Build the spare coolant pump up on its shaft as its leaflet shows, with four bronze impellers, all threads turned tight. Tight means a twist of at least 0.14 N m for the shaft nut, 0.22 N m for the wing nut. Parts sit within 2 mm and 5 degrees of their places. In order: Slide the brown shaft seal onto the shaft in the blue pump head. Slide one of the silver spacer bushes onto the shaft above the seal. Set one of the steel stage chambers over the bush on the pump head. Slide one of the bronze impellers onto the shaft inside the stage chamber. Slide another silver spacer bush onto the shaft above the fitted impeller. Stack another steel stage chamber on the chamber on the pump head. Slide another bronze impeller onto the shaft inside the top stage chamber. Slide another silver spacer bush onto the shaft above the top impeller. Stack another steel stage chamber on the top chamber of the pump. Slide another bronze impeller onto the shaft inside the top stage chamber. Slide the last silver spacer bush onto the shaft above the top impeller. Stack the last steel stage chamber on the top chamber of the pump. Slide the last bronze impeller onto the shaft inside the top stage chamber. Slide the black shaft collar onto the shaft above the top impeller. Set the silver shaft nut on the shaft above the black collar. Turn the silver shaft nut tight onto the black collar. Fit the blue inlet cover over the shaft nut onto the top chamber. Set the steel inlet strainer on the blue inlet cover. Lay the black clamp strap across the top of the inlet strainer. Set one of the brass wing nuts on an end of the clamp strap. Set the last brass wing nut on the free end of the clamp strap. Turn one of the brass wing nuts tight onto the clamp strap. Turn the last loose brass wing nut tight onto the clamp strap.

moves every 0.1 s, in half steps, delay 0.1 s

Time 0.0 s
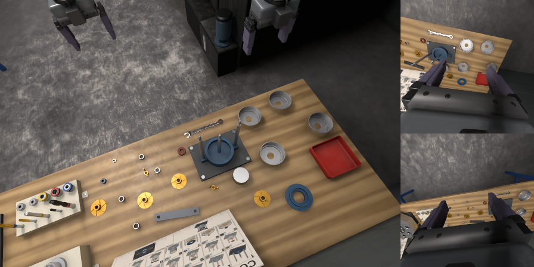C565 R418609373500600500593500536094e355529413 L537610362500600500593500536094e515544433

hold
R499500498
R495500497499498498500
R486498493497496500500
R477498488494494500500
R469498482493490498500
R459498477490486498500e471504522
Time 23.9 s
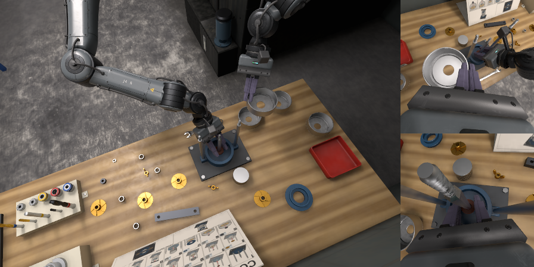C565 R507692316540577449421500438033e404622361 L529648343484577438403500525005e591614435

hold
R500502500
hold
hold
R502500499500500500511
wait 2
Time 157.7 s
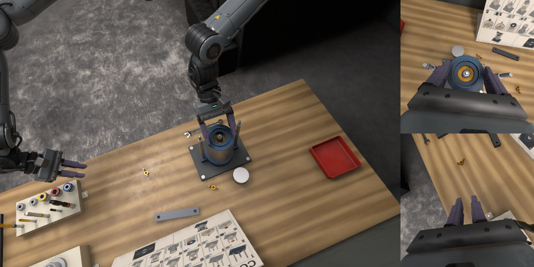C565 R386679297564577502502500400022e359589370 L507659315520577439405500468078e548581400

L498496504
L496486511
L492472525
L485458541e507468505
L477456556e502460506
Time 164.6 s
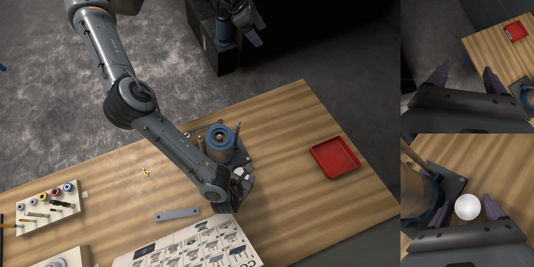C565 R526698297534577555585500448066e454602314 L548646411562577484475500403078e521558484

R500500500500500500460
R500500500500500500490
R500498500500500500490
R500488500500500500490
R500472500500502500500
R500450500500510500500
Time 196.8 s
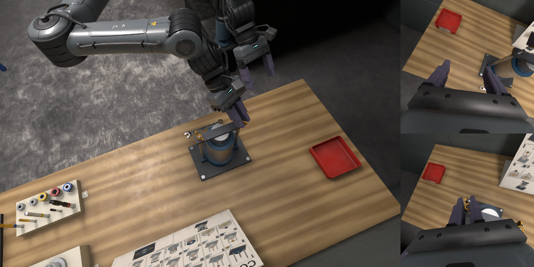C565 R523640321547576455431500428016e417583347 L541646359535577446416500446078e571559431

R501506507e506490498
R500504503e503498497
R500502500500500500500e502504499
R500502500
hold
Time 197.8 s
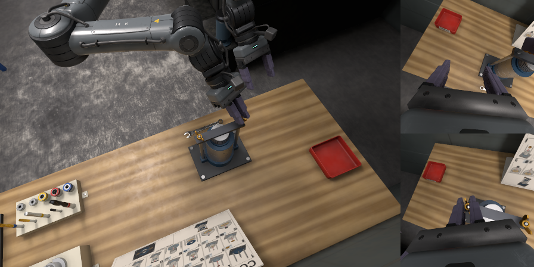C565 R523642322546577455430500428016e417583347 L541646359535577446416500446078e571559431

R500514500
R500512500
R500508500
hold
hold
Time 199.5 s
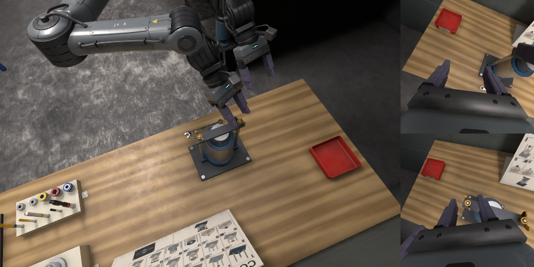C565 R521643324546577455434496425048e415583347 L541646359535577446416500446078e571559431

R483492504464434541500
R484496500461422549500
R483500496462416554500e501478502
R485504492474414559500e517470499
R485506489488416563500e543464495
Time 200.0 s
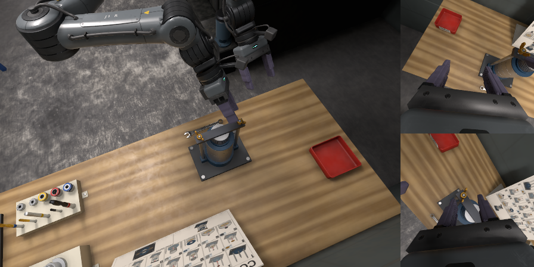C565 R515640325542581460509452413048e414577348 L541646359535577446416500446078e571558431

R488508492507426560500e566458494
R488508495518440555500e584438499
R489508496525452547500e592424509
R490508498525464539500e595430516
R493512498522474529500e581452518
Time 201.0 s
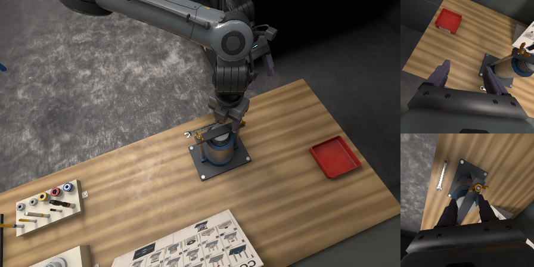C565 R511647322500600500584500445048e446557352 L541646359535577446416500446078e571559431

hold
hold
R494502508
R490502519
R497500537
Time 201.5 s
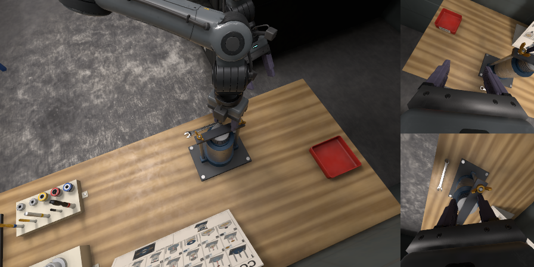C565 R510647325500600500583500445048e444557352 L541646359535577446416500446078e571559431

R509500550
R529500549
R548500541502500499500
R550502512
R540500479
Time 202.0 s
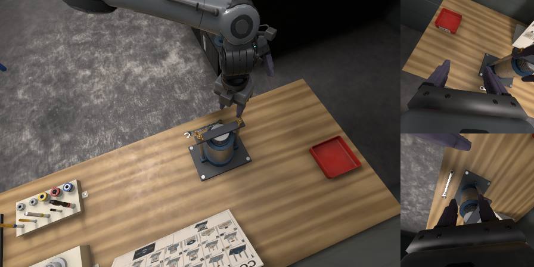C565 R517647335500600500583500445048e446556352 L541646359535577446416500446078e571559431

R518500456
R493500443
R469500445
R450500456
R448500489
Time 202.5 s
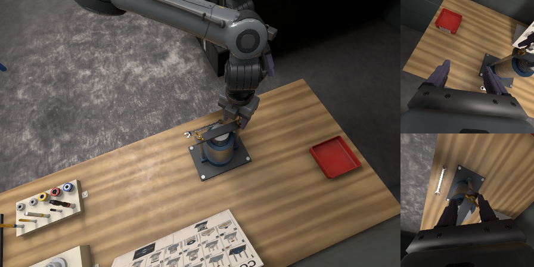C565 R516647323500600500583500445048e451558352 L542646359535577446416500446078e571559431

R459502519
R484502546
R507500560
R531500555
R549502539
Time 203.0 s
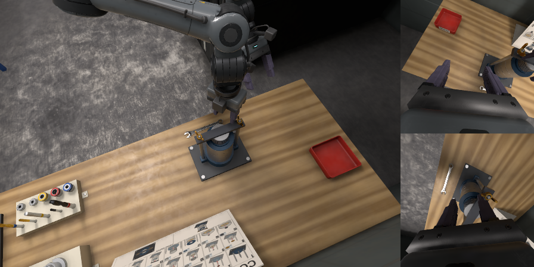C565 R512648333500600500583500444048e444557351 L541646359535577446416500446078e571559431

R552500508
R540498476
R515500453
R492500441
R467500446
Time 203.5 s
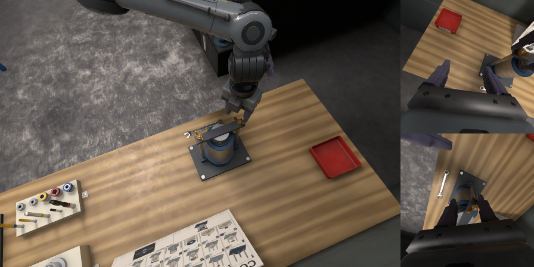C565 R520648329500600501583500445048e452558353 L541646359535577446416500446078e571559431

R448500460e465492496
R449500493
R461502525
R485502547
R511500559
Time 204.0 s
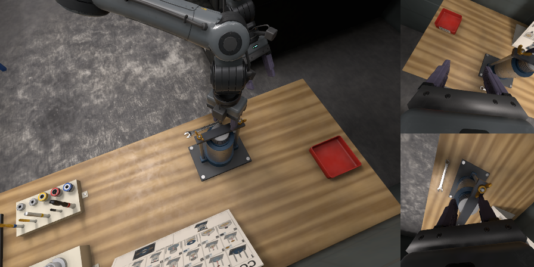C565 R509648325501600500583499444048e444557351 L541646359535577446416500446078e571559431

R535500554
R551502538
R549502505
R538500473
R514498451
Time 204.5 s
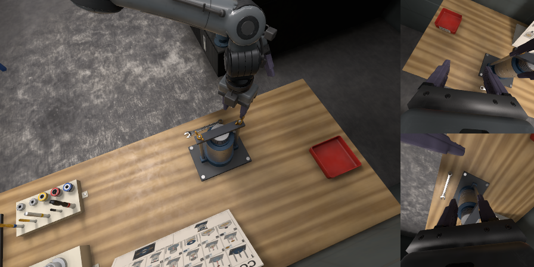C565 R520648332500600500583500444047e452557353 L541646359535577446416500446078e571559431

R489500441
R463500447
R448500463
R449500496
R464500528
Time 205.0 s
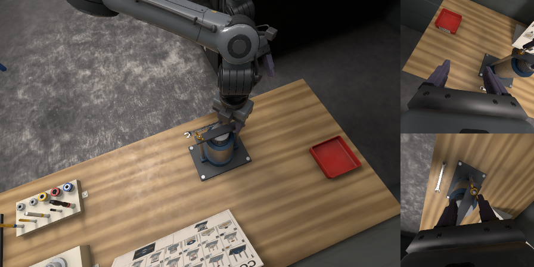C565 R512648322501600500583500445048e448558352 L541646359535577446416500446078e571559431

R489502549
R514502559
R537500553
R553500534
R548500501
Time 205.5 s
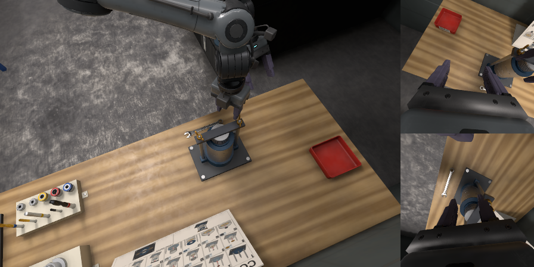C565 R516648335500600500583500444048e447557352 L541646359535577446416500446078e571559431

R536500472
R509500453
R485500442
R468500451
R463500469
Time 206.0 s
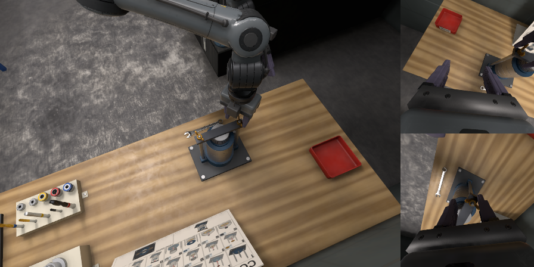C565 R517648324500600500583500445048e451558352 L542646359535577446416500446078e571559431

R470500486
R482500497
R501500502
R518502506
R531504508
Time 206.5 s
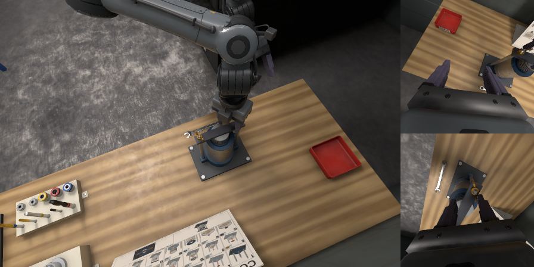C565 R515648323500600500583500444048e449558352 L541646359535577446416500446078e571559431

R535504510
R528502508
R518502503
R508500501
hold
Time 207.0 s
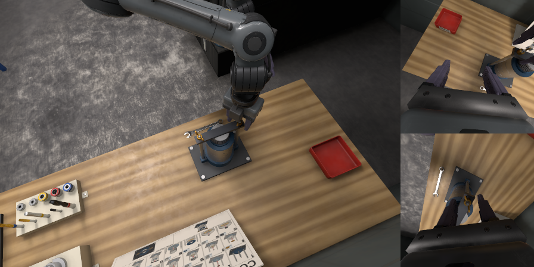C565 R521649324500600500583500445048e455559353 L541646359535577446416500446078e571559431

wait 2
R500500500500500500460
R500500500500500500460
R500500500500500500460
hold
R500500500500500500465
hold
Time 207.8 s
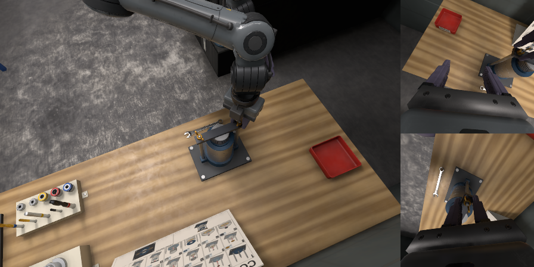C565 R521649324500600500583500445021e455559353 L541646359535577446416500446078e571559431

hold
hold
R500500500500522500500
R500502500500562500500
R500502500500588500500e499512496
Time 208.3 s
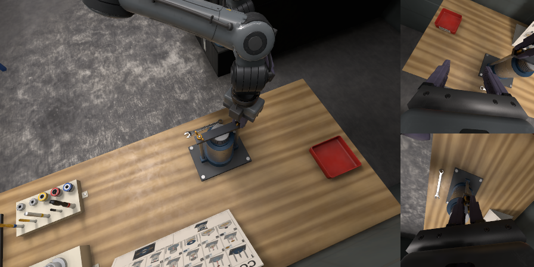C565 R521649324500600500575500434016e455559353 L541646359535577446416500446078e571559431

R500502500500598500500e500500500
R500502500500598500500
R500502500500598500500e500500500
R500502500500598500500
R500502500500596500500e499504498
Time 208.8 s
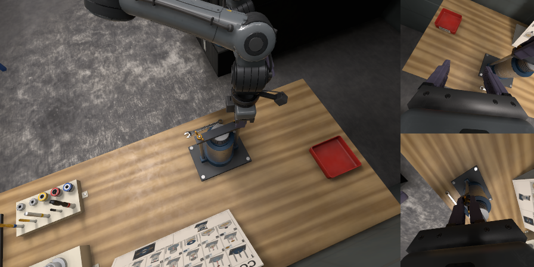C565 R521649324500600500484500401016e455561352 L541646359535577446416500446078e571558431

R500502500500586500500e498496501
R500502500500568500500
R500502500500554500500
R500502500500548500500e498498501
R500502500500548500500
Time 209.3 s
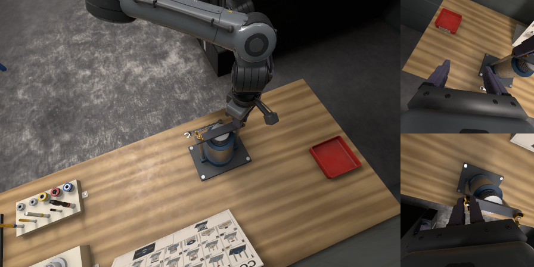C565 R521649324500600500428500430016e455561352 L541646359535577446416500446078e571559431

R498500501500548500500e497500500
R498500501500550500500
R501500502500550500500e498498501
R500500500500542500500e503492503
R500500500500528500500
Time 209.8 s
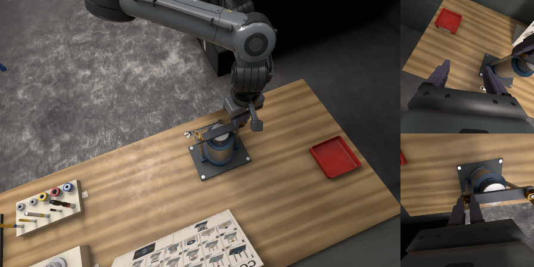C565 R521649324500600500407500464016e455561352 L541646359535577446416500446078e571559431

R500500500500520500500
R500500500500518500500
R500500500500520500500
R500500500500498500500
hold
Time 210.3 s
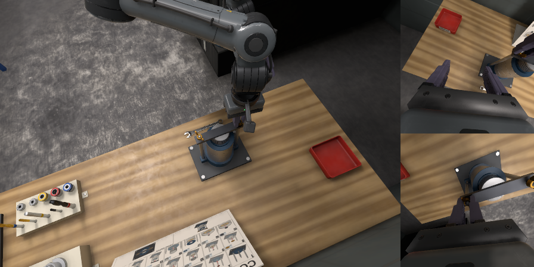C565 R521649324500600500403500478016e455561352 L541646359535577446416500446078e571558431

hold
hold
hold
R500500500500498500532
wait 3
R500500500500500500500
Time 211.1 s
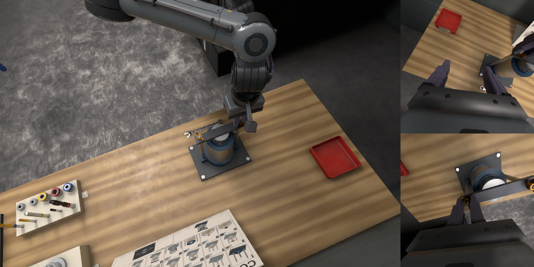C565 R521649324500600500403500475033e455561352 L541646359535577446416500446078e571558431

hold
hold
R500490500
R500476500
R497460500500494500500e496466511
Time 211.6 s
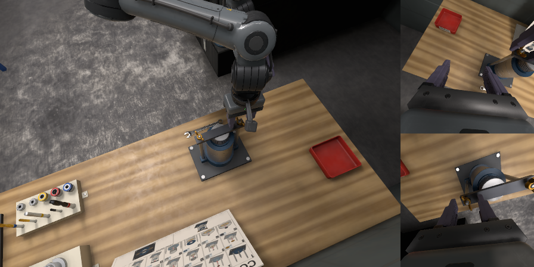C565 R521648324500600500403500476048e455561352 L541646359535577446416500446078e571558431

R490452498500486500500e493454516
R475460492500466500500e481462511
R458480488500444500500e464480501
R433496481500420500500e444486496
R414504476500400500500
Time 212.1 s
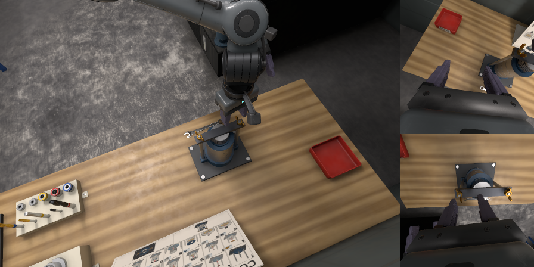C565 R511639321500600500422500437048e446552354 L541646359535577446416500446078e571559431

R403504472500392500500
R402506471500390500500
R411508476500390500500
R423510481500392500500e444500503
R441510487498402501500e451520495
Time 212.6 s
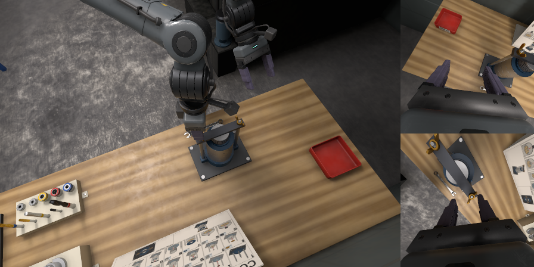C565 R487641314501600500514500401048e427548355 L541646359535577446416500446078e571559431

R459512493498412501500e460532490
R475516498501430502500e475526492
R487520500501452502500
R494522500500472500500
R497522500500488500500
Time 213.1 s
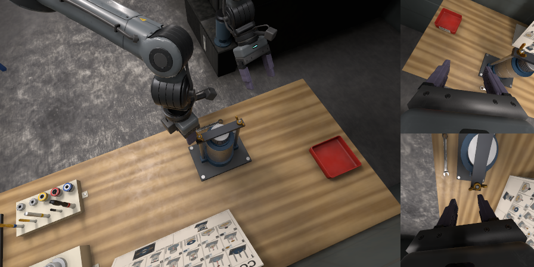C565 R480645313500600500566500425048e421554353 L541646359535577446416500446078e571559431

R500514500
hold
hold
R500500500
hold
R498500507
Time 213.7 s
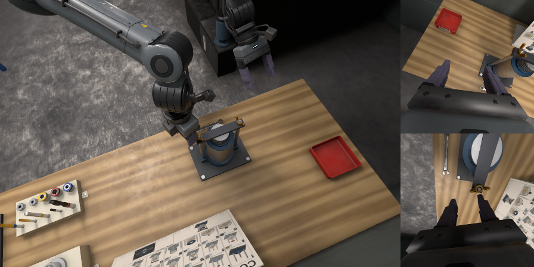C565 R480647313500600500567500425048e421555353 L541646359535577446416500446078e571559431

R493500516
R500500531
R516500547
R538500544
R554502533
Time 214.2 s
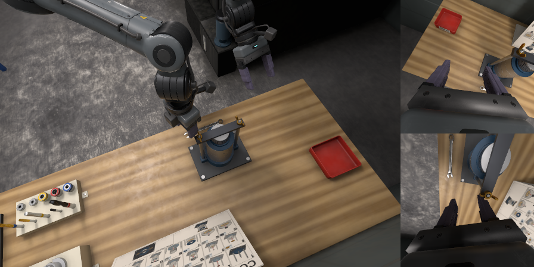C565 R483647322500600500566500425048e420554353 L541646359535577446416500446078e571559431

R555502509
R541500478
R513500457
R486500446
R461500452
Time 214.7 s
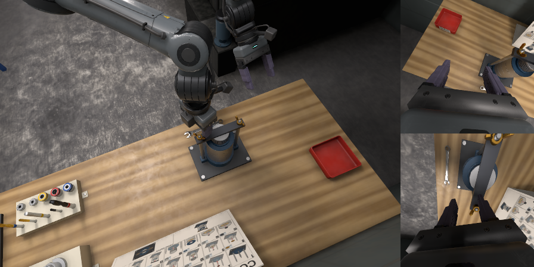C565 R491648318500600501567501425048e429554352 L541646359535577446416500446078e571559431

R442500466
R442500494
R460500524e455494509
R487502543e471490509
R514502556
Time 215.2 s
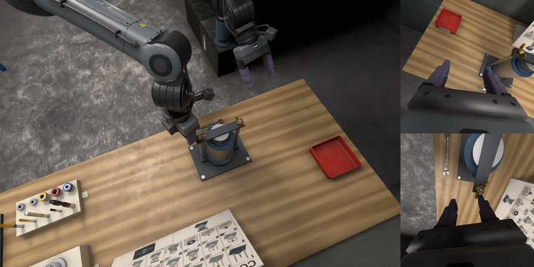C565 R479647315500600500566500425048e420555353 L541646359535577446416500446078e571559431

R540500550
R559500532
R555502503
R539500475
R510500457
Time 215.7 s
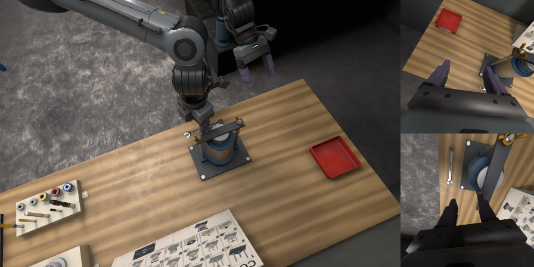C565 R491648322499600500566501425047e428554352 L541646359535577446416500446078e571559431

R484498445
R458500451
R440500467
R445500497
R462502527
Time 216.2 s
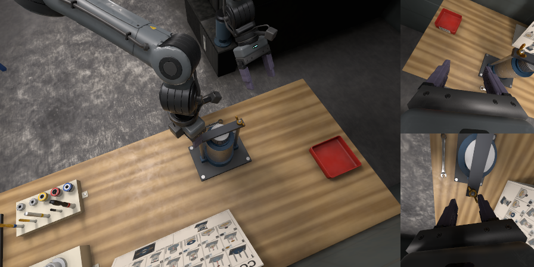C565 R482648312500600500567500425048e425555352 L541646359535577446416500446078e571559431

R489502546
R517502557
R543500547
R560500530e544488496
R552500500500500500500
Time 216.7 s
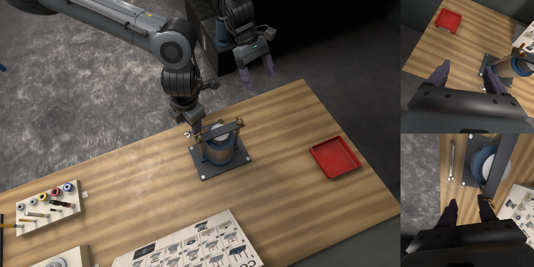C565 R487648324500600500566500425048e423554353 L541646359535577446416500446078e571558431

R533500471
R508500454
R482500445
R457500453
R438500471e455516499
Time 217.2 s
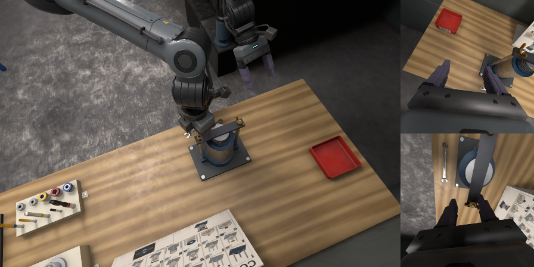C565 R487648314500600500567500425048e428555352 L542646359535577446416500446078e571558431

R446500501e443518501
R464502531
R492502546
R521502556
R546502545
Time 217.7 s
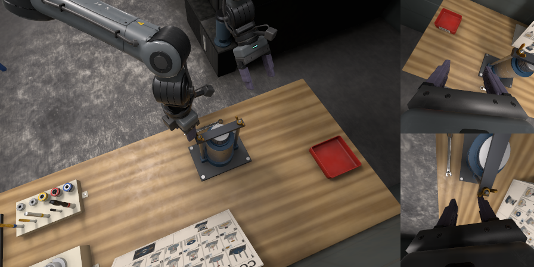C565 R481648321500600499566500425048e418557352 L541646359535577446416500446078e571558431

R559502526
R550500497
R532498470
R505498454
R479500447
